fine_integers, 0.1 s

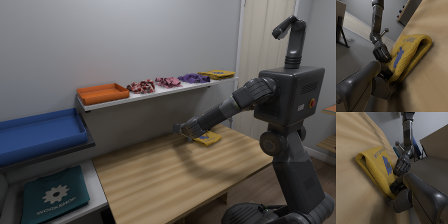R 545 13 800, 28 38 -88, -23 92 32, 21, tips 15 30 124, 21 66 125, 4 67 125, -12 65 121, -28 67 110. L 528 183 797, 36 -30 -88, 0 95 -33, 6, tips 16 -41 121, 21 -62 124, 4 -64 124, -13 -63 122, -28 -65 109. Base. Camera -480 967 1493, 81 -47 -35, -52 -85 -5
54487,1291,80012,-2483,27620,5146,2095,1488,3047,12384,2087,6608,12526,414,6677,12537,-1243,6538,12139,-2776,6748,10962,52792,18318,79688,-882,27395,-4591,644,1563,-4124,12053,2096,-6153,12365,400,-6383,12409,-1258,-6301,12165,-2751,-6479,10948,0,0,0

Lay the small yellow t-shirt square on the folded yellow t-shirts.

54457,1553,79805,-2493,27628,5137,1537,1488,3347,12484,2087,6108,12526,414,6177,12537,-1243,6038,12139,-2776,6248,10962,52757,17984,79470,-859,27418,-4563,0,1663,-4527,11938,2097,-5701,12251,400,-6183,12409,-1259,-6043,12166,-2751,-6321,10948,16,-8,-2
